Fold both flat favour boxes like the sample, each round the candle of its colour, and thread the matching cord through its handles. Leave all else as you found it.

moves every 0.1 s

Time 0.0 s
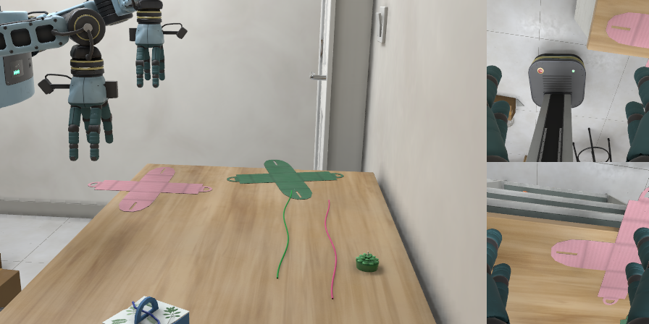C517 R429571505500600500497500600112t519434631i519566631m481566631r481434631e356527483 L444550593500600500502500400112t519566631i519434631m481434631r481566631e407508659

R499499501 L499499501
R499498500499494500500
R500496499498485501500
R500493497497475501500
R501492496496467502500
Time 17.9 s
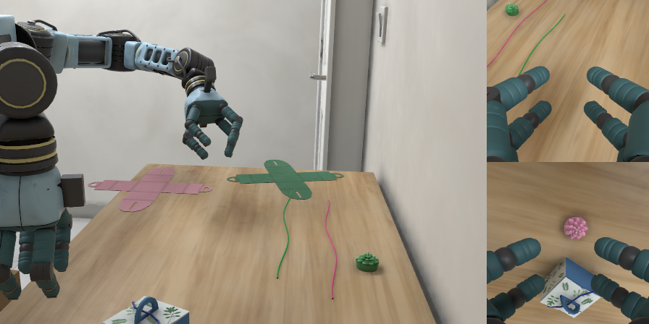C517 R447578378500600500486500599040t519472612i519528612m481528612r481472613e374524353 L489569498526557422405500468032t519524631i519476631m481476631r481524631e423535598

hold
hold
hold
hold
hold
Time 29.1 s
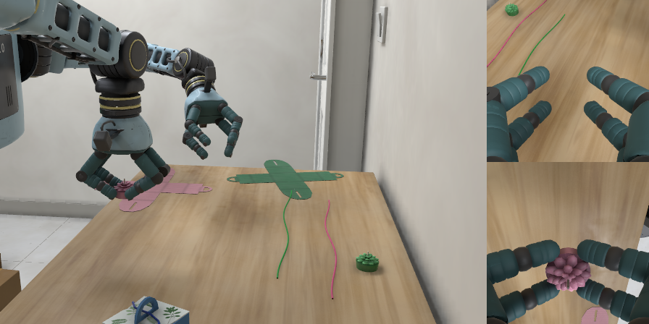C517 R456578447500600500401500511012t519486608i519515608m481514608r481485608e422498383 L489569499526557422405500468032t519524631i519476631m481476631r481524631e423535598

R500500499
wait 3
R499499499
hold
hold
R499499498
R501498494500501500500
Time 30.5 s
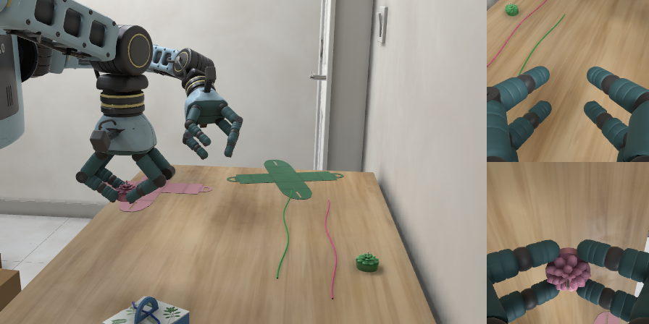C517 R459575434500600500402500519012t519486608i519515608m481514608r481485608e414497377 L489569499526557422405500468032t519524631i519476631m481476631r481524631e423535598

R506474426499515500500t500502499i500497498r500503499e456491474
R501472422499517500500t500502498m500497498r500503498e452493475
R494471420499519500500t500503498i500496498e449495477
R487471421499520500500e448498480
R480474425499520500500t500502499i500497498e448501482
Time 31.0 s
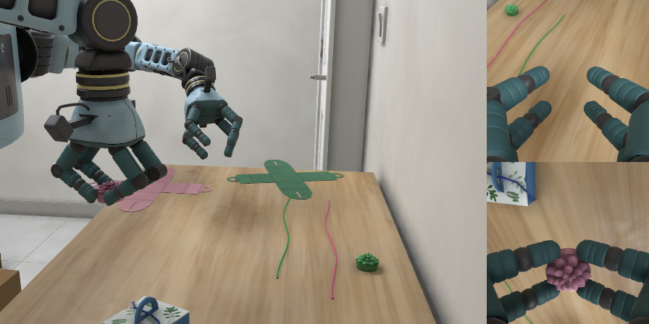C517 R460564403500600500409500542011t519487608i519514608m481514608r481486608e394495366 L489569498526557422405500468032t519524631i519476631m481476631r481524631e423535598

R473479431499519501500e449505485
R468485438499518501500e452510487
R465493448499517501500e454515488
R463502461499514501500e458524487
R465512477499509501500e467540484
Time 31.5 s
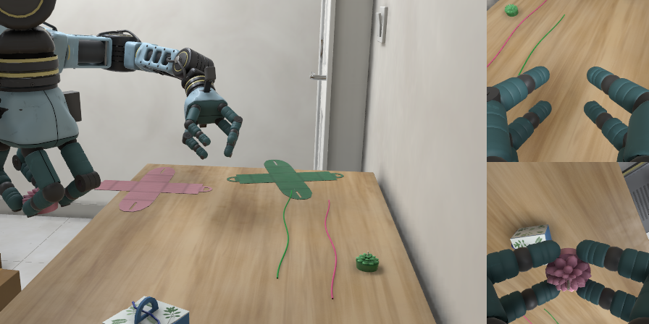C517 R448558378501600501423500564011t519487608i519514608m481514608r481486608e373501359 L489569498526557422405500469032t519524631i519476631m481476631r481524631e423535598

R472518494499503501500e481559482
R482519508499498501500e497564484
R490517517498494501500e508558488
R496514523498491501500e515546493
R499512528499488500500t500501500i500499499m500498499r500501500e520537496
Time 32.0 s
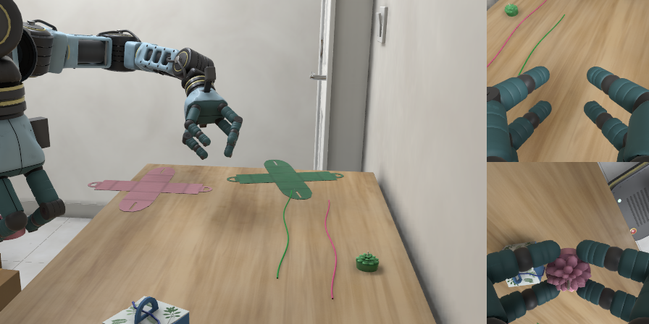C517 R440565380500600500422500562011t519487608i519514608m481514608r481486608e369522353 L489569498526557422405500468032t519524631i519476631m481476631r481524631e423535598

R502509532500486500500
R503507534500484500500e529532500
R504504535500482500500e530518501
R505502535500481500500e527500501
R504499533500481500500e525491502
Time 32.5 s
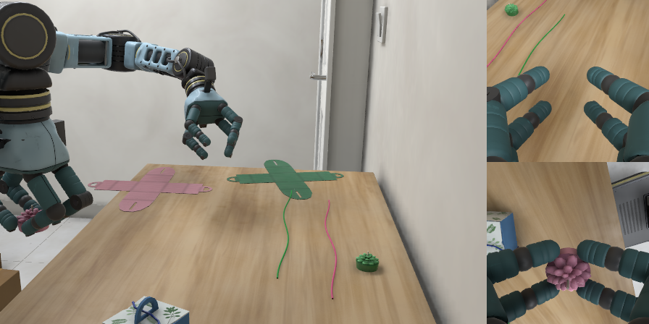C517 R442569394500600500409500542012t519487608i519514608m481514608r481485608e380533353 L489569498526557422405500468032t519524631i519476631m481476631r481524631e423535598

R503497530500481500500t500502499i500498499r500502499e523490502
R502496526500482500500i500497498m500497498r500503498e520490503 Le501501500
R502496521500484500500m500498499e516492502
R501495516501487500500t500501499i500498499r500502499e513492502 Le501500500
R500496512501489500500e508492503
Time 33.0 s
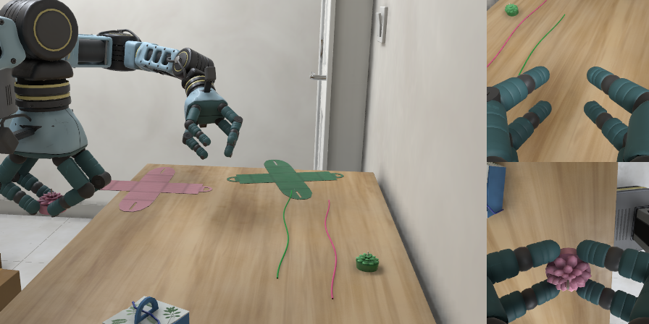C517 R444568403500600499402500521011t519487608i519514608m481514608r481485608e388529354 L489569498526557422405500468032t519524631i519476631m481476631r481524631e423534598

R500496508501492500500e505494501
R499497505e503495501
R499498503
R499499502500499499500
hold
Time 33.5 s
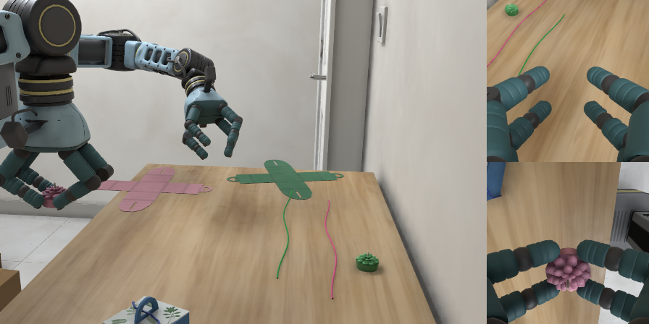C517 R444566406500600500401500512012t519487608i519514608m481515608r481485608e389527355 L489569498526557422405500468032t519524631i519476631m481476631r481524631e423534598

hold
hold
Le501503499
Le500510499
Le499518498
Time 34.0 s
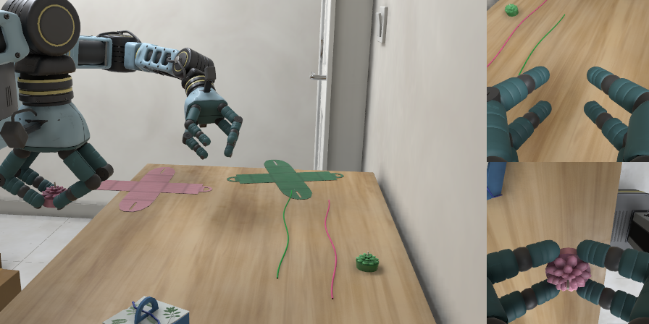C517 R444566406500600500401500512012t519487608i519514608m481515608r481485608e389527355 L489569498526557422405500468032t519524631i519476631m481476631r481524631e423535598

Le499522497
Le499523496
R499500500 Le498526495
Le497530494
Le498532491
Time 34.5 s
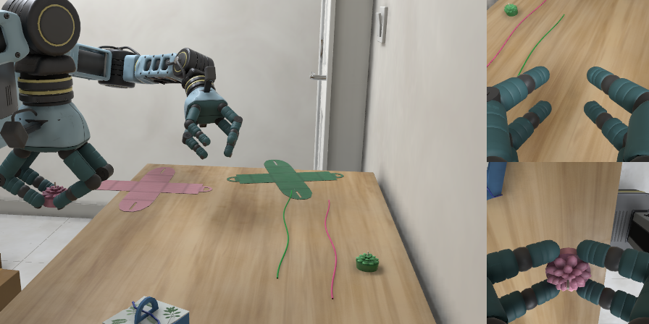C517 R444566406500600500401500512012t519487608i519514608m481515608r481485608e389527355 L489569498526557422405500469032t519524631i519476631m481476631r481524631e422545597

Le498534489
Le498529490
hold
hold
hold
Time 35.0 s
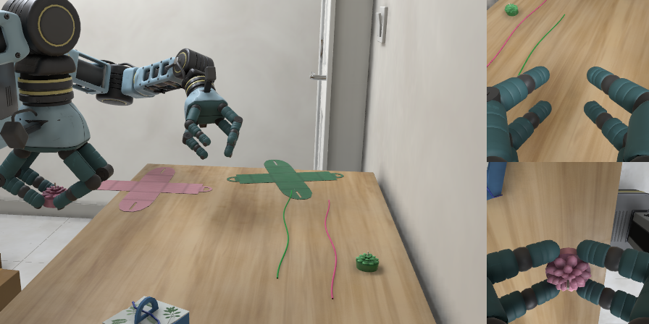C517 R444566406500600500401500512012t519487608i519514608m481515608r481485608e389527355 L489569498526557422405500468032t519524631i519476631m481476631r481524631e421555594

hold
hold
Le500513493
Le498528485
Le497541476
L499500500e497546469
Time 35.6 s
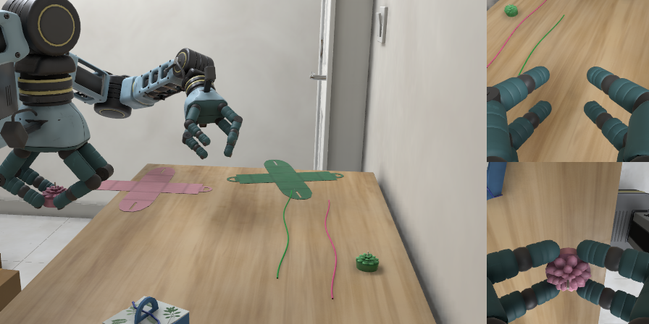C517 R444566406500600500401500512012t519487608i519514608m481515608r481485608e389527355 L489569498526557422405500469032t519524631i519476631m481476631r481524631e420562590

Le497547463
Le498546457
Le498543452
R499500501 L498500502e497539450
R501502508 L491502512498497499500e484531467
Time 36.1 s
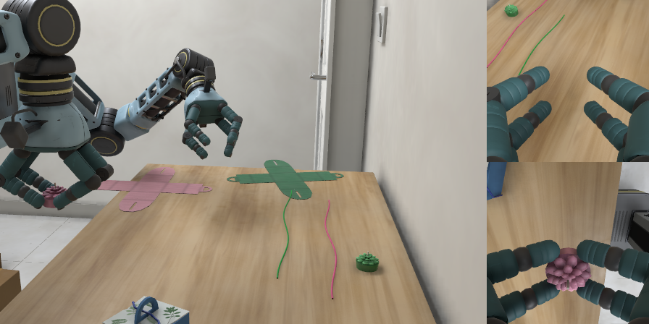C517 R444567406500600500401500512012t519487608i519514608m481515608r481485608e389527355 L489569499526556422405500469032t519524631i519476631m481476631r481524631e419580573

R504504517 L482505526496494498500e465523489
R507507527 L472508541494491496500e444518507
R509508534 L466510551492490495500e428515510
R510509538 L462512557492489494500e420513504
R510510539500500500500 L461512558491489494500e418509494
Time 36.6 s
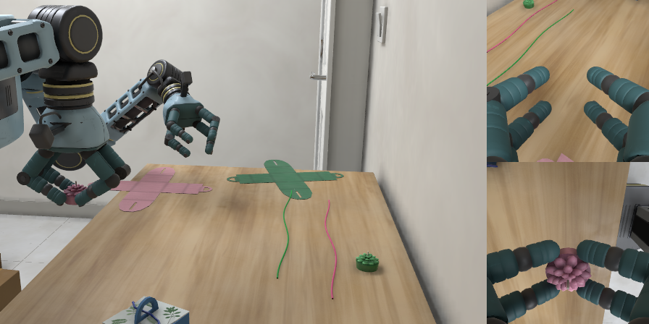C517 R447570418500600500401500512012t519487608i519514608m481515608r481485608e400527358 L477573517539546421410501456032t519524631i519476631m481476631r481524631e396589571

R510511538 L460512558492488494500e420506484
R510511538 L460512558491488494500e426501476
R511510538t500502499r500503498 L460512558491488494500e434498470
R510510538m500497498r500504497 L460511558491488494500e444495468
R510510539i500497498 L460511558491488494500e454493468
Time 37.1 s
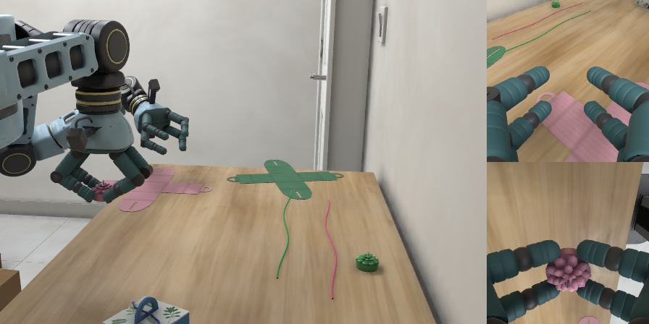C517 R452574434500600500401500512011t519487608i519514608m481514608r481486608e415529367 L462577541556532424419502441032t519524631i519476631m481476631r481524631e366590562

R510510538 L461511557491488494500e464493471
R509510534500499500500r500503498 L465510551492490495500e474494476
R507508528 L471508542493492495500e483495483
R505505518 L481505527495495497500
Ri500498499r500502499
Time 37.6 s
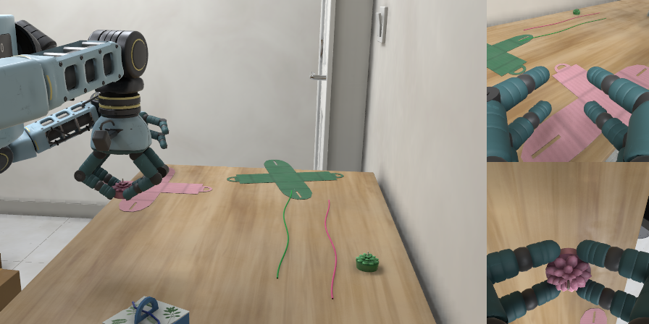C517 R456578446499600499401499511011t519487608i519514608m481514608r481486608e426530376 L450581559567522429427500431032t519524631i519476631m481476631r481524631e355587552

Rt500501499i500499499m500498499r500501499 L496500504499499499500
hold
hold
hold
L502506498500499500500
L504514497500498500500
